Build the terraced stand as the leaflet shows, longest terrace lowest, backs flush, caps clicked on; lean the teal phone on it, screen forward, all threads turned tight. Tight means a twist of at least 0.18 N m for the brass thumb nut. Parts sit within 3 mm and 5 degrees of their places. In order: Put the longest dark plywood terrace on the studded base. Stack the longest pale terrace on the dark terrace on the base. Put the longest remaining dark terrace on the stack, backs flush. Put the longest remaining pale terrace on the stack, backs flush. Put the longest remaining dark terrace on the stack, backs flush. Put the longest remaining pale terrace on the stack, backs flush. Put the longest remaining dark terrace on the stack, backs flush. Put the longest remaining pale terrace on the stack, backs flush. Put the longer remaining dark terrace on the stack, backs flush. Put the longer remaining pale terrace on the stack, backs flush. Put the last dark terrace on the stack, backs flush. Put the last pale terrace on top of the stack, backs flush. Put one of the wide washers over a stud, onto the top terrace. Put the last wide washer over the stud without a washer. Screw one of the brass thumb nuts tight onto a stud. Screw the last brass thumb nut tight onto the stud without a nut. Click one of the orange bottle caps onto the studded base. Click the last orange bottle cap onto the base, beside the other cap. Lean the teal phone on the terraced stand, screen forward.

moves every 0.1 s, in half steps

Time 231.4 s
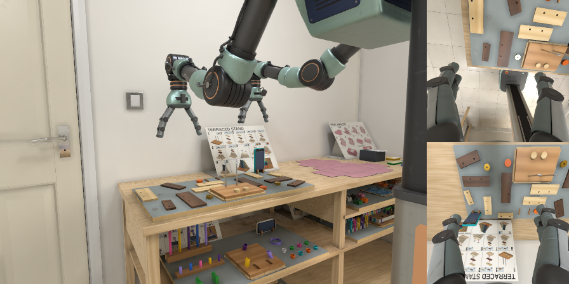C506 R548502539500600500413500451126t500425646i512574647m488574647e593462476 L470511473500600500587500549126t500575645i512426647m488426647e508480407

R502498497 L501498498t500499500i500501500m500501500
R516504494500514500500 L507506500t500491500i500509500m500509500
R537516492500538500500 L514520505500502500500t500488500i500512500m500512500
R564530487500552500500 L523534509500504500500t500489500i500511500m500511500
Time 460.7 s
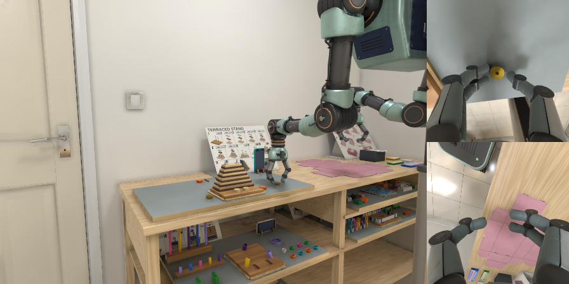C506 R672532555500600500424500566035t500474630i512526631m488525631e696499483 L571569521500600500597500525030t500524646i512477647m488477646e596499446

L501514498
L501508498500500500500
hold
hold
Lt500496500i500504500m500504500
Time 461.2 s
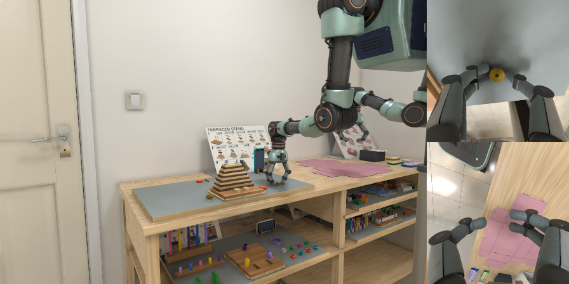C506 R672532555500600500424500566035t500474630i512526631m488525631e696499483 L571571521500600500597500526030t500524646i512477647m488477646e595499446

Lt500495500i500505500
Lt500495500i500505500m500505500
Lt500494500i500505500m500504500
Lt500494500i500502500m500504500
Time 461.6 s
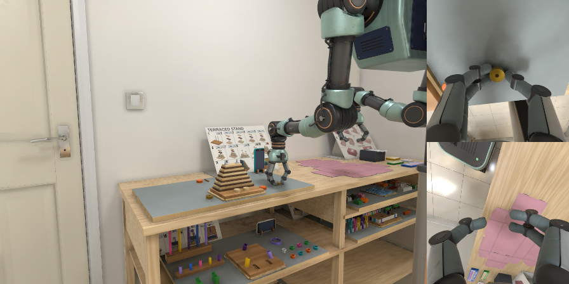C506 R672532555500600500424500566035t500474630i512526631m488525631e696499483 L571571521500600500597500526021t500520646i512482647m488482647e595499446

Lt500498499m500501500
Lt500494497i500505498m500503498
Lt500489495i500509497m500507497
Lt500486494i500511496m500510496
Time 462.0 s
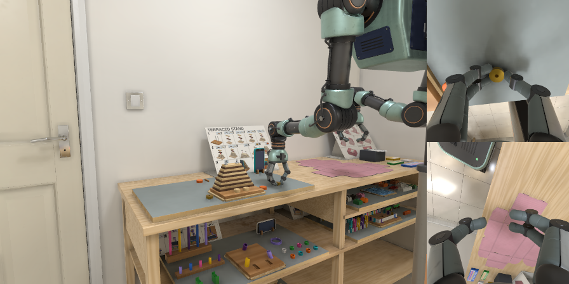C506 R672532555500600500424500566035t500474630i512526631m488525631e696499483 L571571521500600500597500526018t500518645i512483646m488482646e595499446

L501498498t500487495
hold
hold
L501482498
L495462497500498500500
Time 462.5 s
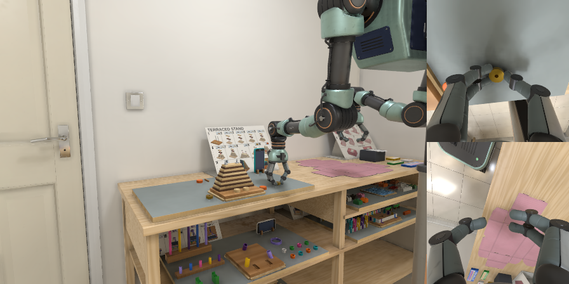C506 R672532555500600500424500566035t500474630i512526631m488525631e696499483 L571570521500600500597500526018t500517645i512483646m488483646e596499446

L473446492500482500500
L448438484500462500500
L428434479500444500500
L418436477500432500500
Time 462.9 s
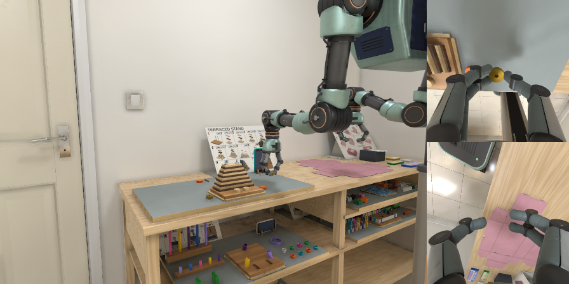C506 R672532555500600500424500566035t500474630i512526631m488525631e696499483 L562557518500600500587500549018t500517645i512483646m488483646e588500443

L413438474500428500500
L411440473500428500500
L413440474500428500500
L410440475500426500500
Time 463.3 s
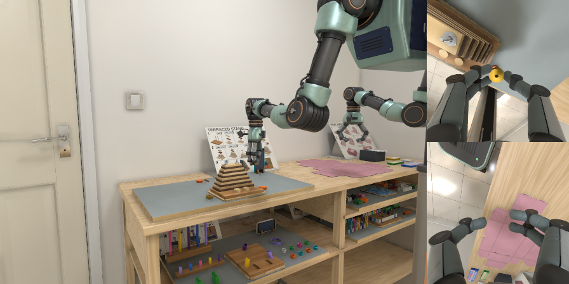C506 R672532555500600500424500566035t500474630i512526631m488525631e696499483 L543545513500600500550500586018t500517645i512483646m488483646e567497438

L414446475500426500500
L423458477500432500500
L442478482500456500500
L466496488
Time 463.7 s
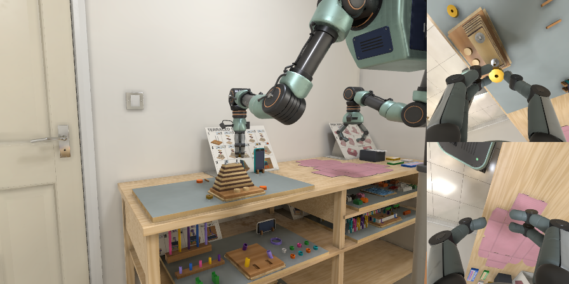C506 R672532555500600500424500566035t500474630i512526631m488525631e696499483 L526536509500600500507500600018t500517645i512483646m488483646e550489433

L485502495
L496500498
hold
hold
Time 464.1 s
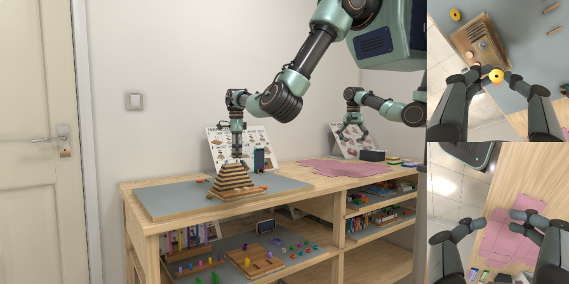C506 R672532555500600500424500566035t500474630i512526631m488525631e696499483 L524537508500600500506500600018t500517645i512483646m488483646e549488433

L504498497500498500500
L504502497
L501504498
L501506498
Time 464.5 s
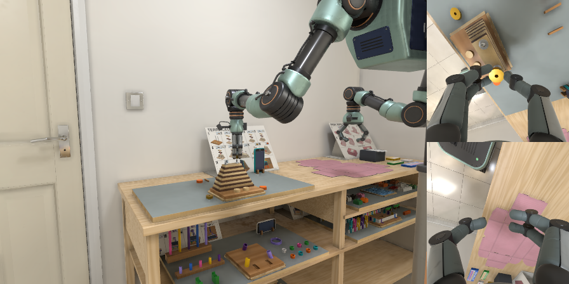C506 R672532555500600500424500566035t500474630i512526631m488525631e696499483 L524538508500600500505500600018t500517645i512483646m488483646e549489433

L503508499
L503508499
L501508498
L501508498
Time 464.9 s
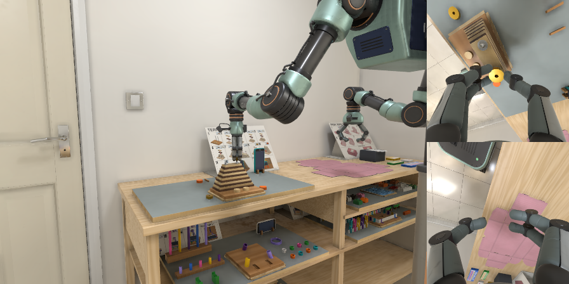C506 R672532555500600500424500566035t500474630i512526631m488525631e696499483 L524540508500600500505500600018t500517645i512483646m488483646e550489433

L503508499
L503504499
hold
hold
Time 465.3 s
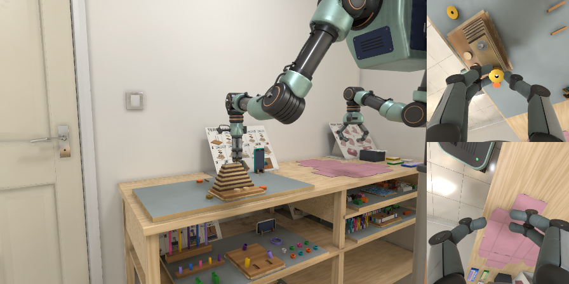C506 R672532555500600500424500566035t500474630i512526631m488525631e696499483 L524541508500600500505500600018t500518645i512483646m488483646e550489433

L501500498502544501500i500511496m500511497
L503500499502590501500t500487495
L501500498500610500500
L501500498500612500500i500511496m500511496
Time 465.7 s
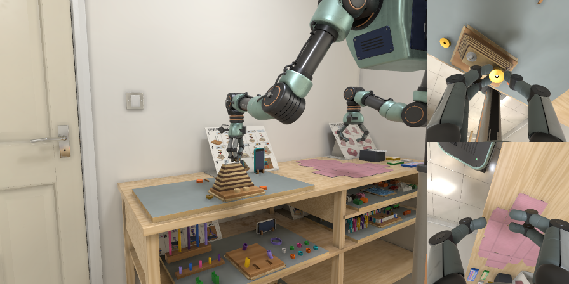C506 R672532555500600500424500566035t500474630i512526631m488525631e696499483 L524541508500600500563500578017t500518645i512484646m488483646e550489433

L501500498500612500500
L500500500500612500500
L500500500500610500500
L500498500500610500500
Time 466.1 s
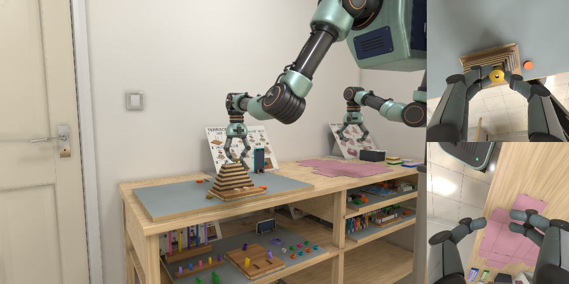C506 R672532555500600500424500566035t500474630i512526631m488525631e696499483 L524541508500600500600500508017t500518645i512484646m488483646e550489433

L500500500500612500500
L499500502501614498500
L500498500501614498500
L500498500502614501500
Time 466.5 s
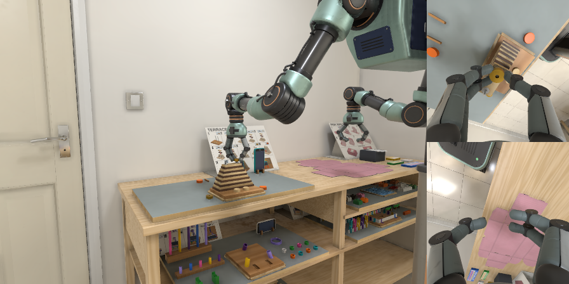C506 R672532555500600500424500566035t500474630i512526631m488525631e696499484 L524541508501600500574499432017t500518645i512484646m488484646e550489433

L500500500502614501500
L500500500500610500500
L499498502500612500500
L501498503500612500500
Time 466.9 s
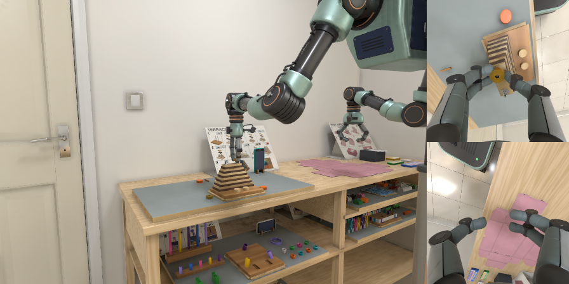C506 R672532555500600500424500566035t500474630i512526631m488525631e696499484 L524541508500600500500500400017t500518645i512484646m488484645e550489433

L501500503500612500500
L502500501500610500500
L502498501501614498500
L502498501501612498500
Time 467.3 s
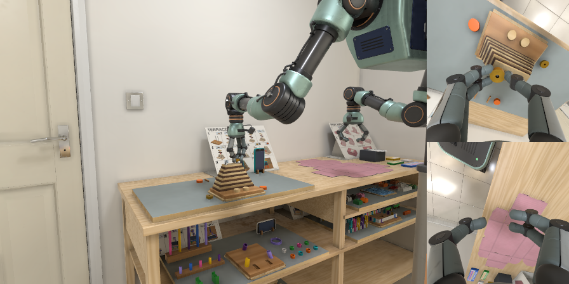C506 R672532555500600500424500566035t500474630i512526631m488525631e696499484 L524541508500600499428500431017t500519645i512484646m488484645e550489433

L503498504502614501500
L504498502502612501500
L504498502500612500500
L504498502500610500500
